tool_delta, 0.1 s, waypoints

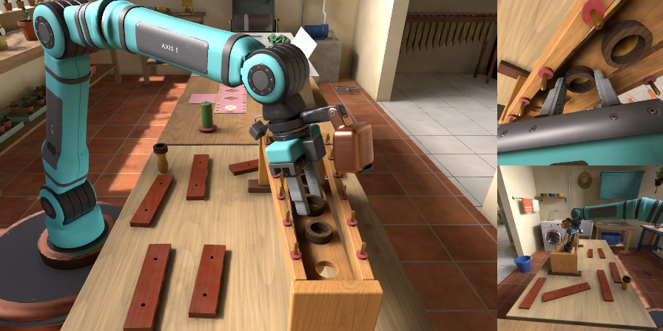R 107 357 523, 28 94 -20, 56 0 83, 44. Camera 506, 0 48 88, 100 0 0

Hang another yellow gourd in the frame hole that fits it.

R501500502501501500512
